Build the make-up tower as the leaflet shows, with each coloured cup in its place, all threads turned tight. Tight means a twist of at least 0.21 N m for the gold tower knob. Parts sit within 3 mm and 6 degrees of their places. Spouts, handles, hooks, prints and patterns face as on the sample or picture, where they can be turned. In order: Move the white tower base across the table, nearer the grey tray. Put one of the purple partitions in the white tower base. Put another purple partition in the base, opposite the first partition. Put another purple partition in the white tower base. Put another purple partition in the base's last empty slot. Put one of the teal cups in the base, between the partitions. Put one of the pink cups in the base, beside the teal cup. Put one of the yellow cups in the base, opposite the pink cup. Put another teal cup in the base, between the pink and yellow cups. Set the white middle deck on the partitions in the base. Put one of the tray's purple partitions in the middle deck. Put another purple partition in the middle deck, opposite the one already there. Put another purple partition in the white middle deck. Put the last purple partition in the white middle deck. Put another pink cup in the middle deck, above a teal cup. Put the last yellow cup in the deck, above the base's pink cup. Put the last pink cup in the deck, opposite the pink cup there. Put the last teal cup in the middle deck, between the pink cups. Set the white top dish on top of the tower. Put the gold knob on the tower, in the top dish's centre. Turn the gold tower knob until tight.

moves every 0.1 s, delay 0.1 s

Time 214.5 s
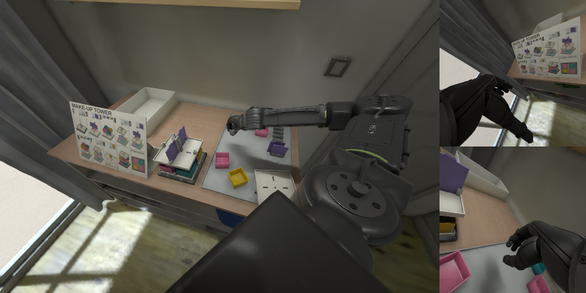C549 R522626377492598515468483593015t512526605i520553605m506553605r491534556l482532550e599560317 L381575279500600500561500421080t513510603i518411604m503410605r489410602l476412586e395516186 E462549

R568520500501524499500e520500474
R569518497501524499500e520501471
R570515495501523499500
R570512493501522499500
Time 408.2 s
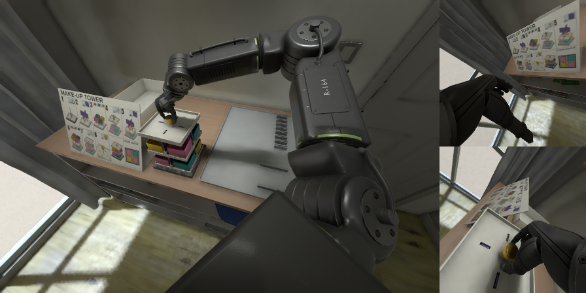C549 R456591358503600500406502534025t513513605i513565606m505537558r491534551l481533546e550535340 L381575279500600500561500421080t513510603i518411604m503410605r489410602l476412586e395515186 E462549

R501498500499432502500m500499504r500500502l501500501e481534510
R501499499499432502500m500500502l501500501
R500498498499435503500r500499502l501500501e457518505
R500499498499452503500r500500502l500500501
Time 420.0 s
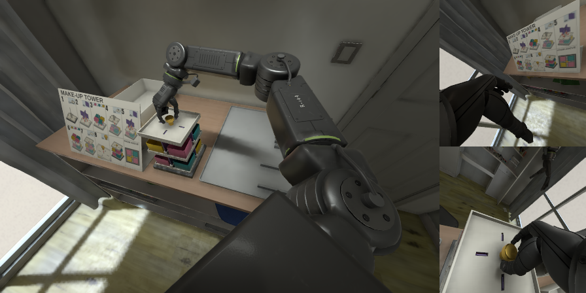C549 R456591359500600500425500434021t513516604i512562606m506536562r492534555l482533550e538547342 L381575279500600500561500421080t513510603i518411604m503410605r489410602l476412586e396515186 E462549

R501500499501503499500t500504500i500494500
R501500499501515499500t500499500i500497499
R501500500500535499500t500507499i501491498r500500499l500500499
R501500500500554500500t501514497i502485496m500500498r500500497l500500498
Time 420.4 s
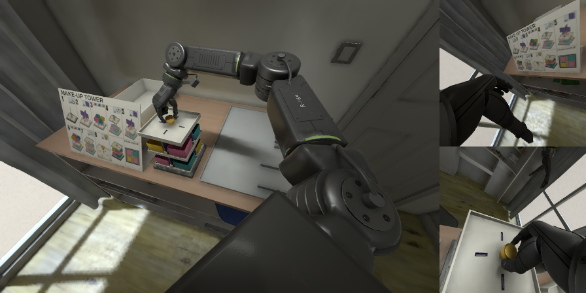C549 R456591359501600501420502441018t512518605i512559606m506536562r492534555l482533550e541546342 L381575279500600500561500421080t513510603i518411604m503410605r489410602l476412586e396515186 E462549

R502499500500566501500t502519495i503482494m500500497l501500498
R502499499501570502500t502517495l501501498
R501499499500571502500t502517495i503481494m500500497r500500498l501501498
R501499498500571502500m500500497r500500498
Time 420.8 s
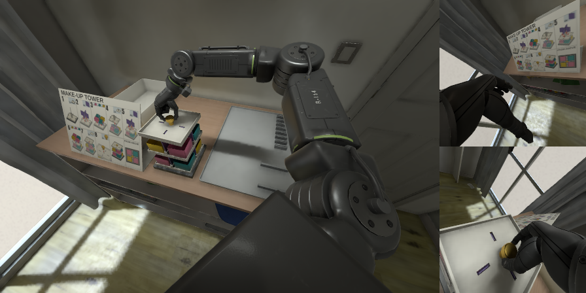C549 R456591359503600500400503507015t512520604i513559605m506536559r492534553l482533548e550538340 L381575279500600500561500421080t513510603i518411604m503410605r489410602l476412586e395515186 E462549

R500499498500572502500r500500498l500500498
R500499499501573502500m500500497r500500498l500500498
R500498500502573502500
R500498500503573501500t504516496m500500497r500500498l500500498
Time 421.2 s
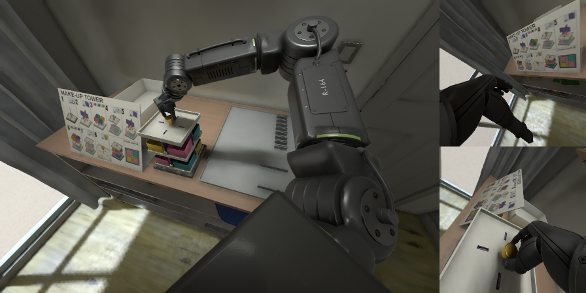C549 R456591359502600497435503576015t511520604i514559605m506536556r492534550l482534545e543528337 L381575279500600500561500421080t513510603i518411604m503410605r489410602l476412586e396515186 E462549

R500498500502573500500
R500498500502561500500
R500498499502539500500t504518495i501482495m500501499r500501498l500501499
hold
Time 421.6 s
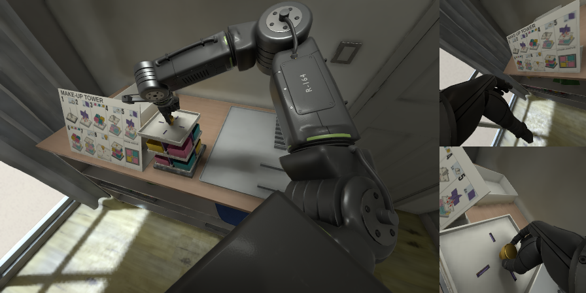C549 R456591359499600498504502600015t511519604i514557605m506536554r492534549l482534544e528526335 L381575279500600500561500421080t513510603i518411604m503410605r489410602l476412586e396515186 E462549

R501498499501507500500t506519495
hold
hold
R500499500m500501500r499501500e495494496
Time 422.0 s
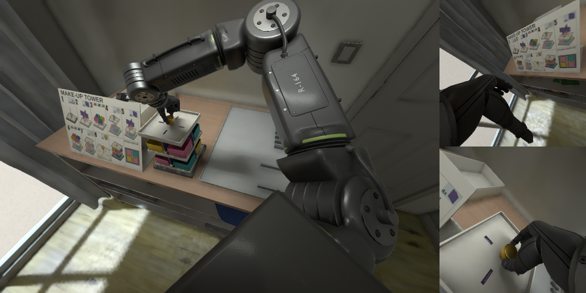C549 R456591359499600499514501599016t513519604i512558605m506537553r492535547l482535543e527525335 L381575279500600500561500421080t513510603i518411604m503410605r489410602l476412586e395515186 E462549

Re492488492
Re490481487
Re488478484
hold
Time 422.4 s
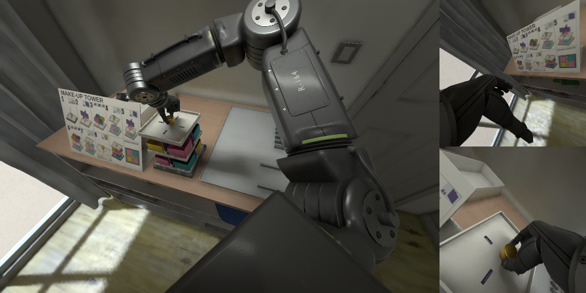C549 R456591359499600499514501599016t513519604i512558605m506538553r491536547l482535543e525520332 L381575279500600500561500421080t513510603i518411604m503410605r489410602l476412586e395515186 E462549

hold
hold
hold
hold
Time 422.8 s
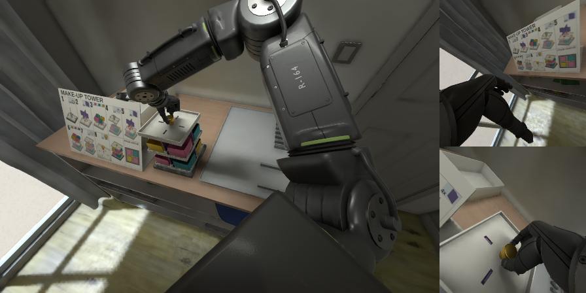C549 R456591359499600499514501599016t513519604i512558605m506538553r491536547l482535543e524517330 L381575279500600500561500421080t513510603i518411604m503410605r489410602l476412586e395515186 E462549

R501500500
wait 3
R499499499500499499500t502514497i502487497
R499498499501495499500t501505499i501495499
R499499499501476499500t500499500i500501500
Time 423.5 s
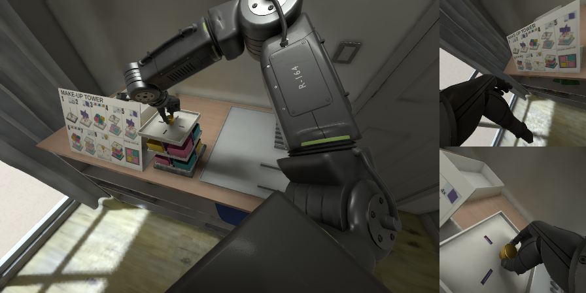C549 R456591359500600499514501599017t513519604i512558606m506538553r491536547l482535543e524517330 L381575279500600500561500421080t513510603i518411604m503410605r489410602l476412586e395515186 E462549

R499499499501455500500t500498500i500501500e540514516
R500499499500438500500t500498500i500502500e557529524
R502499499500431500500t500498500i500502500
R503499499501428501500t500495500i500506500m500500501r500499501l500500501
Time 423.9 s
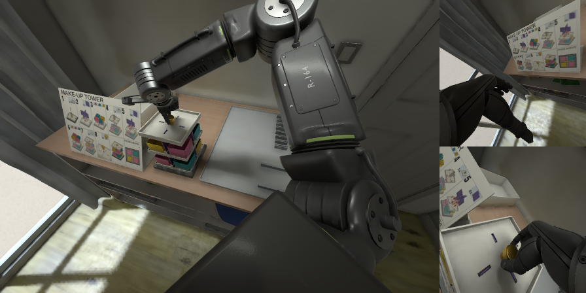C549 R456591359501600499466501594020t513517604i512560606m506538553r491536547l482535543e539524336 L381575279500600500561500421080t513510603i518411604m503410605r489410602l476412586e396515186 E462549

R503499499501428501500t500497500i500505500m500499504r500499504l500499503
R502498500501427502500i501503500m500500505r500499503
R501498501500427502500m500500505r500499506l501499504
R501498502500427502500m500500505l501499503
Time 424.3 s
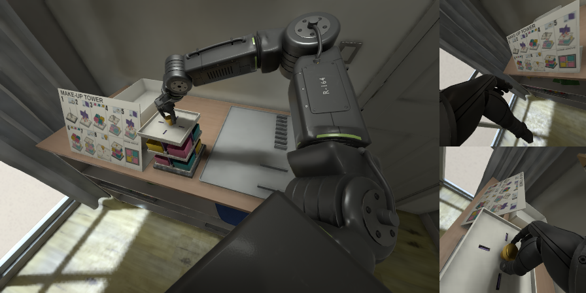C549 R456591358503600500409503541025t513514604i512565606m506538557r491535550l481534546e550534339 L381575279500600500561500421080t513510603i518411604m503410605r489410602l476412586e395515186 E462549

R501498501499427502500l501499503
R501499500499427503500m500499503r500500502e467531509
R500498498498430503500l500500502
R500498497499449503500
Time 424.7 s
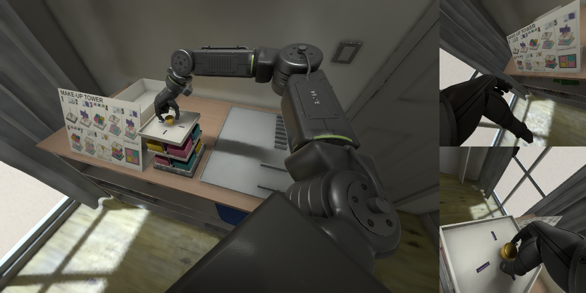C549 R456591359502600501407502463025t513514604i513565606m506537561r491534555l482533549e543545342 L381575279500600500561500421080t513510603i518411604m503410605r489410602l476412586e395515186 E462549

R500498497499471502500
R501499498500488501500
hold
hold
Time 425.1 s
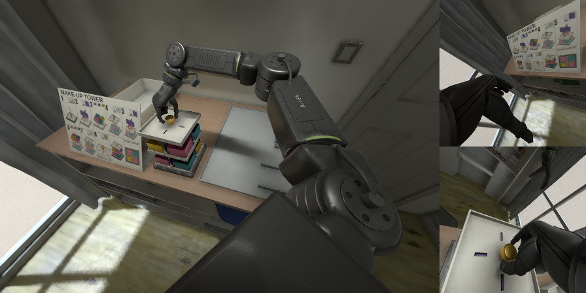C549 R456590359500600500425500434025t513514604i513565606m506537562r491534555l482533550e538547342 L381575279500600500561500421080t513510603i518411604m503410605r489410602l476412586e396515186 E462549

hold
hold
Rt500505500i500494500
R501500499500502499500
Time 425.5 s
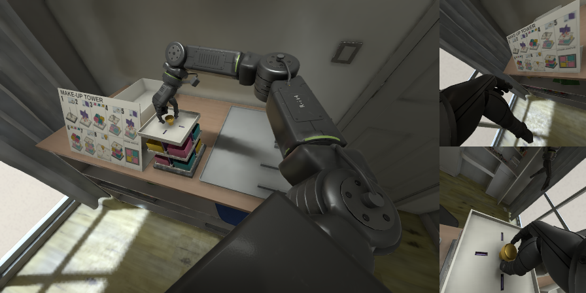C549 R456590359500600500425500433025t513514604i513565606m506537562r491534555l482533550e537547342 L381575279500600500561500421080t513510603i518411604m503410605r489410602l476412586e396515186 E462549

Rt500505500i500494500
R501500499500503499500t500504500i500494500
R501500499500515500500t500501500i500497499
R501500500500535500500t501507499i501491498r500500499l500500499
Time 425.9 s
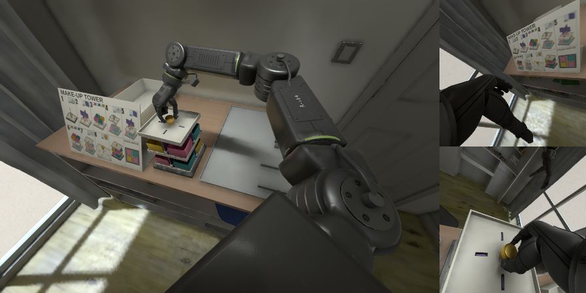C549 R456591359501600500424501435018t513518605i513559606m506537562r491534555l482533550e538547342 L381575279500600500561500421080t513510603i518411604m503410605r489410602l476412586e396515186 E462549

R502500500500554500500t501514497i502485496m500500497r500500497l501500498
R502499499500566500500t502518495i502482494
R502499499500570501500l501500498
R501499498500571502500t502517495i502480494m500500497r500500498l501500498
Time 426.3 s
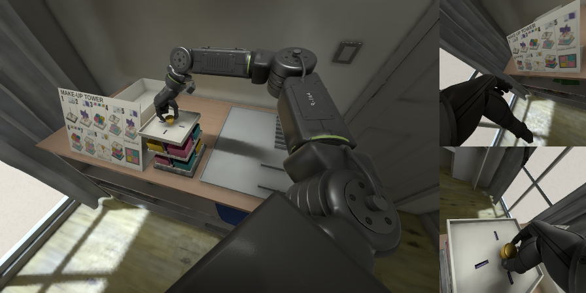C549 R456591359503600500401503488015t512520604i513559605m506537559r491534553l482533548e549541341 L381575279500600500561500421080t513510603i518411604m503410605r489410602l476412586e396515186 E462549

R501499498501571502500r500500498
R500499498501572502500t502516496m500500497r500500498l500500498
R500499499501572502500m500500497r500500498l500500498
R500498500502573502500
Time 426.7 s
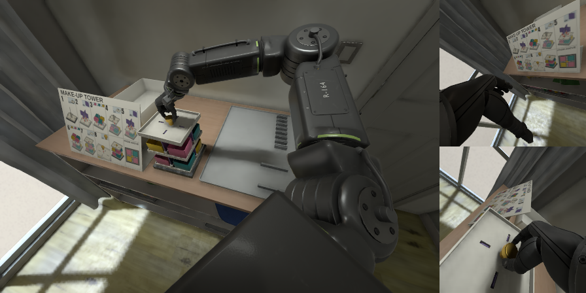C549 R456591359502600498421503562015t511520604i512559605m506537556r492534551l482533546e547531338 L381575279500600500561500421080t513510603i518411604m503410605r489410602l476412586e396515186 E462549

R500498500502573501500m500500498r500501498l500501498
R500498500502573500500
R500498499502561500500
R500498499502539500500t503518495i503482494m500501499r500501498l500501499
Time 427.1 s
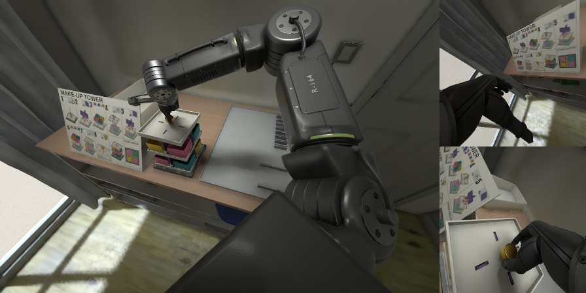C549 R456591359499600498489502599016t512519604i512557605m506537554r492534549l482534544e531527336 L381575279500600500561500421080t513510603i518411604m503410605r489410602l476412586e396515186 E462549

hold
hold
hold
hold
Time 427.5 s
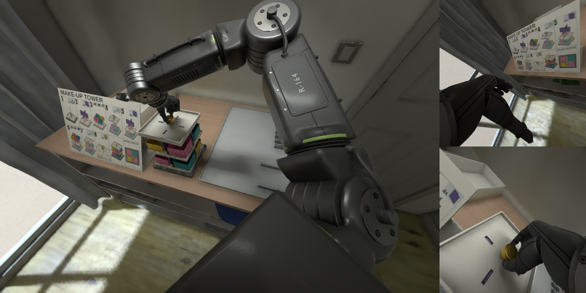C549 R456591359499600499513501599016t511519604i512558605m506538553r492535547l482535543e527525335 L381575279500600500561500421080t513510603i518411604m503410605r489410602l476412586e396515186 E462549

R500498499500500499500t503514497i502486496r500501500e494492495
R500498499501495499500t501505499i501495499e496488493
R500498498501476499500t500499500i500501500r500499500e512487496
R500498498501455499500t500499500i500501500r500499500
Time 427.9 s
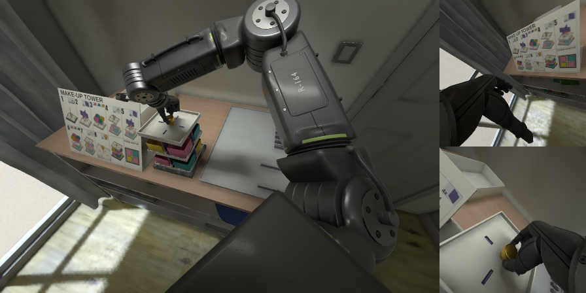C549 R456591359500600500511500599017t510518604i512558605m506538553r492536547l482535543e527522333 L381575279500600500561500421080t513510603i518411604m503410605r489410602l476412586e396515186 E462549

R501499498500439499500t500498500i500501500
R503500499500431500500t500498500i500502500
R503499499500428501500t500495500i500505500m500500501r500500501l500500501
R503499499500427501500t501497500m500499505l500499503
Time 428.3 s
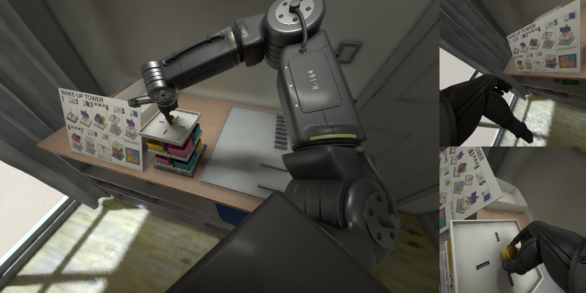C549 R456591359502600499449501586021t511516604i512561605m506538553r492535547l482535543e543526337 L381575279500600500561500421080t513510603i518411604m503410605r489410602l476412586e396515186 E462549

R502499500500428501500i501503500m500500505r500499505e530529509
R501498501501430502500t502500500m500500505r500499504l501499504
R500498502500430503500m499500505l501499503
R501498501500429503500r500500502l501499503
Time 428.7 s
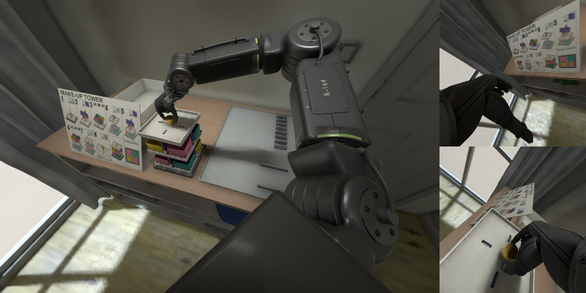C549 R456591358503600500403502524025t512514604i513565605m506537559r492534552l482533547e550536340 L381575279500600500561500421080t513510603i518411604m503410605r489410602l476412586e395515186 E462549

R501499500499427502500r500500502e470536510
R501499499499429502500
R500498497498446503500m500500501r500500502l500500501
hold
